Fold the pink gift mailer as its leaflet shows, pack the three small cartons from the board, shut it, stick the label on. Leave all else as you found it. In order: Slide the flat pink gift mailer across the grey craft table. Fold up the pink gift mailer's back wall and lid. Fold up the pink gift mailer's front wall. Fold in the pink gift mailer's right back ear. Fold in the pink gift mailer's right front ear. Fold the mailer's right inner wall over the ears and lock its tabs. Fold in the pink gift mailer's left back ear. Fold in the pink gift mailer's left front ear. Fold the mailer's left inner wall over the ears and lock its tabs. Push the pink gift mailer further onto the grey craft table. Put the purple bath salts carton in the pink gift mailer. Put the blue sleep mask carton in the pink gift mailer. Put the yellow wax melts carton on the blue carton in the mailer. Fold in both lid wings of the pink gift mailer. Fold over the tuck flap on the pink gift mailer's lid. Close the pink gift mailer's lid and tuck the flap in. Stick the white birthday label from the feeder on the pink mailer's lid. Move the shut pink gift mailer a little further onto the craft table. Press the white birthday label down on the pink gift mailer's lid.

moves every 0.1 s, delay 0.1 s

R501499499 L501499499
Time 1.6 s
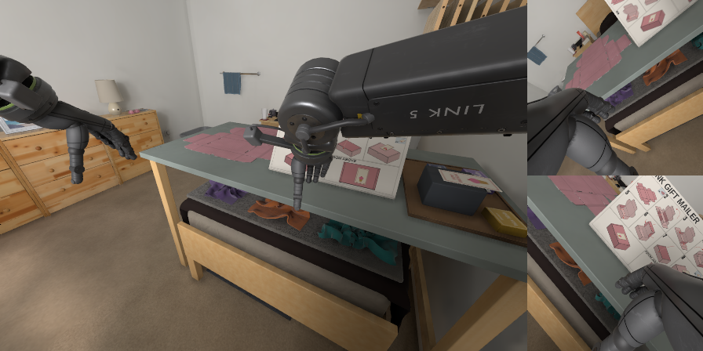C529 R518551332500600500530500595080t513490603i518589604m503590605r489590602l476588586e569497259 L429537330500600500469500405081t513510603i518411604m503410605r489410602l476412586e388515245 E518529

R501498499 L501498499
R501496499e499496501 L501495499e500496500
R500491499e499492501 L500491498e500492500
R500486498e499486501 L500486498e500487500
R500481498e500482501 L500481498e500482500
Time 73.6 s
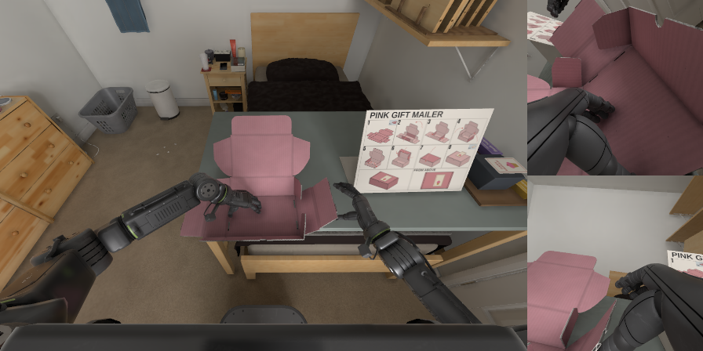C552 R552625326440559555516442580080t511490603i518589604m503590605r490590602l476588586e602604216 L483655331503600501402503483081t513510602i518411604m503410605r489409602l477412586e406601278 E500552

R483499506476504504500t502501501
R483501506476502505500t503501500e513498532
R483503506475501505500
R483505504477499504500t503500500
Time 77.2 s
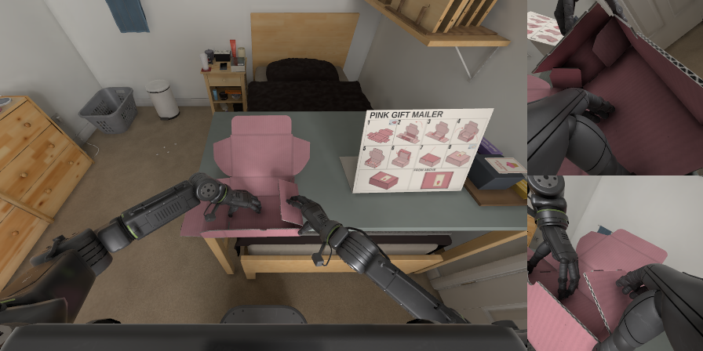C552 R523637319458584534470452582080t512489603i518591603m503590605r490590602l476588586e601609232 L483654331503600501402503483081t513510602i518411604m503410605r489409602l477412586e406601278 E500552

Ri500497501
hold
Rm501498500
Ri500497501
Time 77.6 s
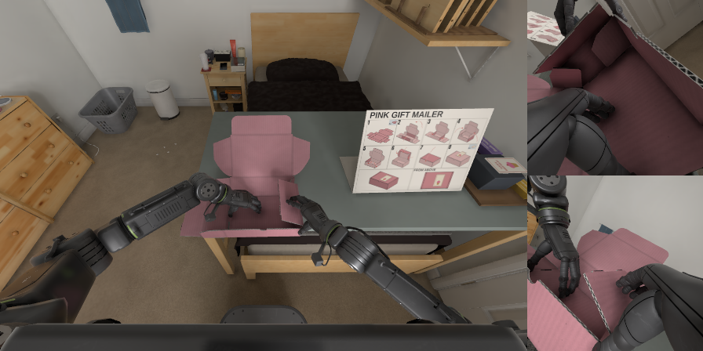C552 R523637319459585534469452582080t512490603i518591604m503590605r490590602l476588586e601609232 L483654331503600501402503483081t513510602i518411604m503410605r489409602l477412586e406601278 E500552

hold
Rm501498501
Rt499505501i500496501
hold
hold
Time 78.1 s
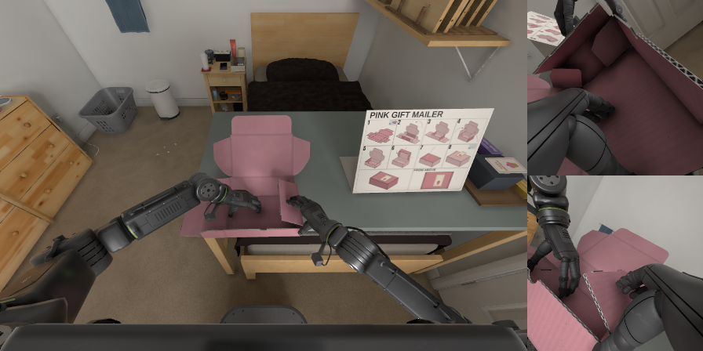C552 R523637319459585534469452582080t512490603i518590604m503590605r490590602l476588586e601609232 L483654331503600501402503483081t513510602i518411604m503410605r489409602l477412586e406601278 E500552

hold
R499501501
Rt500504501
hold
Ri500496501
Ri500494501
Ri500493502
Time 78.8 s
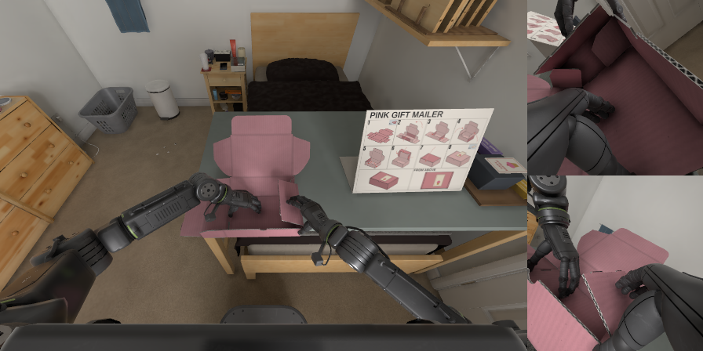C552 R523637319459585534469452582080t513490603i518588604m504589605r490590602l476588586e601609232 L483654331503600501402503483081t513510602i518411604m504410605r489409602l477412586e406601278 E500552

Ri500493502
Rt499505501i500492502 Lm501507503
Ri500490502
Rt499506502i500489503m499500500
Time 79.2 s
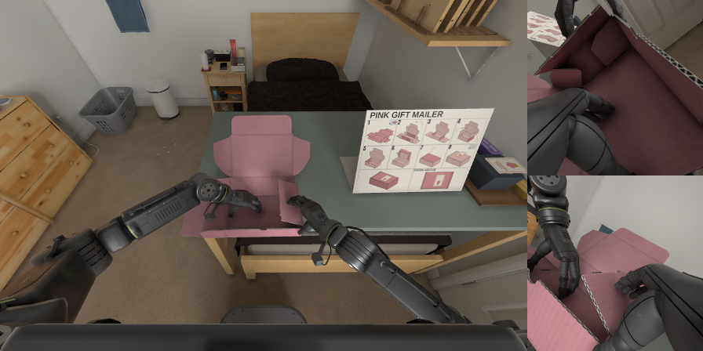C552 R523637319459585534469452582080t513490603i517586605m504589606r490590602l476588586e601609232 L483654331503600501402503483081t513510602i518411604m504410605r489409602l477412586e406601278 E500552

Ri500488503m499501500
Ri500490502
Rt500506501i500492501
hold
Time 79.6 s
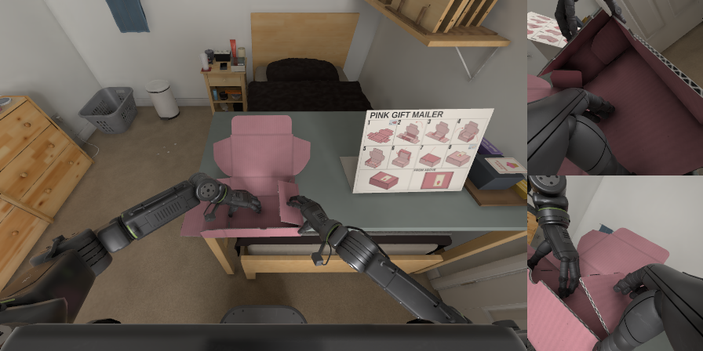C552 R523637319459585534469452582080t512491604i517582606m503589606r490590602l476588586e601609233 L483654331503600502402503483081t513510602i518411604m504410606r489409602l477412586e406601278 E500552

hold
Ri500493502 Lm500508502
Rt501504501
Rt501503500i501493501
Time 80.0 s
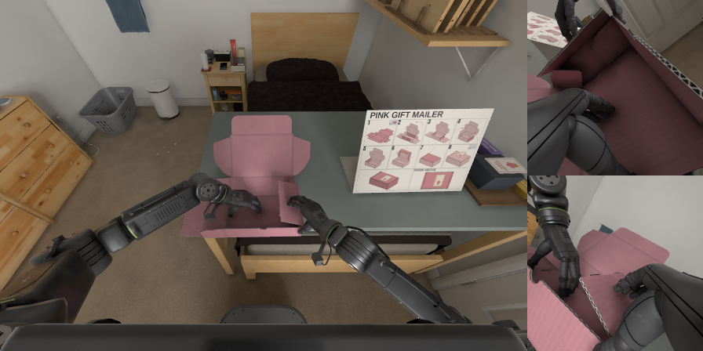C552 R523637319459585534469452582080t512492604i517582606m503589606r490590602l476588586e601609233 L483654331503600502402503483081t513510602i518411604m503410606r489409602l477412586e406601278 E500552

Rt500502500i501494501
Ri501496501
Ri500497501
Rt500502500i500497500 Lm501508501
Ri500498500
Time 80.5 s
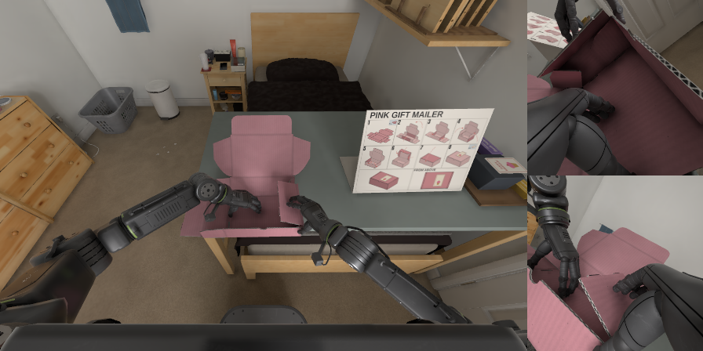C552 R523637319459585534469452582080t513492603i518582607m503589606r490590602l476588586e601609233 L483654331503600502402503483081t513510602i518411604m503410605r489409602l477412586e406601278 E500552

Ri500499500
Ri500499500
Rt499501500
Lm501508503
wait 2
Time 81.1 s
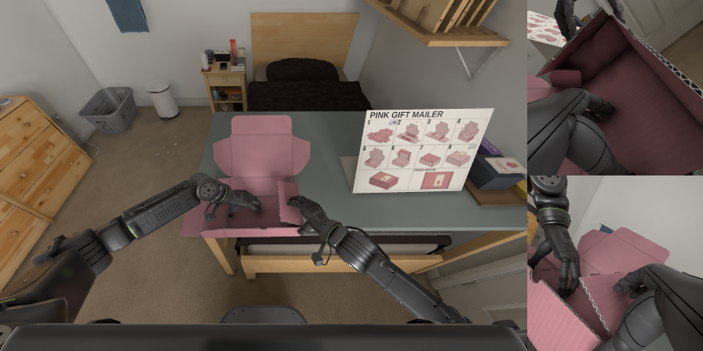C552 R523637319459585534469452582080t513493603i518583606m503589606r490590602l476588586e601609232 L483654331503600501402503483081t513510602i518411604m503410605r489409602l477412586e406601278 E500552

Ri500497501
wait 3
Ri500498500
hold
Rt499501500
hold
Ri500497501
Ri500496501
hold
Ri500497501
hold
hold
Ri500497500
Ri500498500
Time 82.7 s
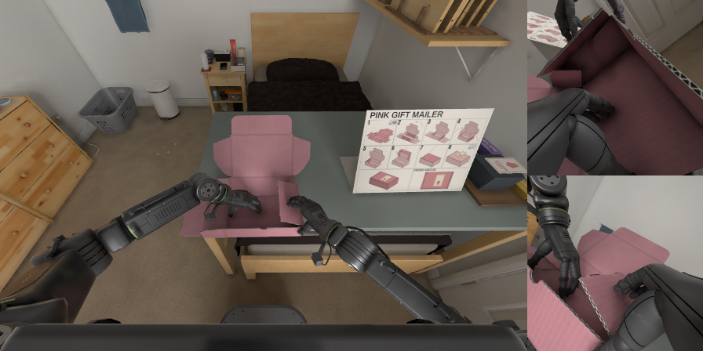C552 R523637319459585534469452582080t513493603i517583606m503589606r490590602l476588586e601609232 L483654331503600501402503483081t513510602i518411604m503410605r489409602l477412586e406601278 E500552

hold
Rt498501500 L498504498
L498495498e497494503
Ri501497501 L498477499499498502500
L496455499499496501500t501499501
L493438500500491500500t498502500m500498499
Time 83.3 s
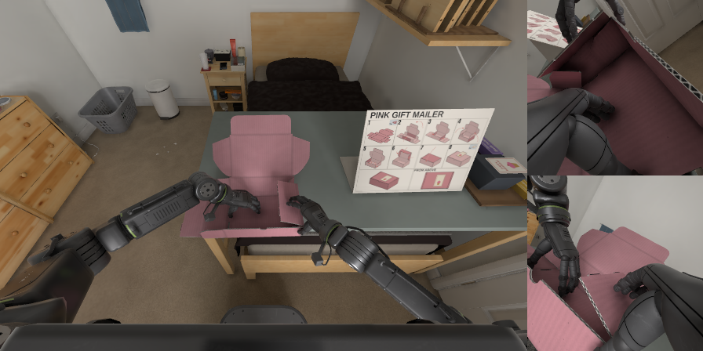C552 R523637319459585533469452582080t513493603i518583606m503589606r490590602l476588586e601609232 L483653330502600500402502482081t515507603i518411604m504416607r489409602l477412586e405600278 E500552

L489432502500486500500t497503500m499494498
Rt499501500i500497500 L483437513499482497500m499493498
Rt500501500 L478447528498480494500t499502500
L473460543497480490500
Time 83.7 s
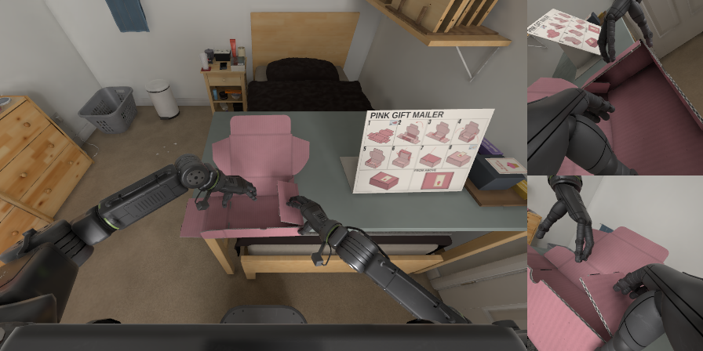C552 R523637319459585534469452582080t512493603i518583606m503589606r490590602l476588586e601609232 L480633332502600501405502469081t513509603i518411604m503412606r489409602l477412586e399593279 E500552

Ri499495501 L471470553497481487500t500501500
Ri499494502 L469476558497482485500
Rt500500501i499493502 L469478561497482485500
Ri500494501 L469479561497482485500
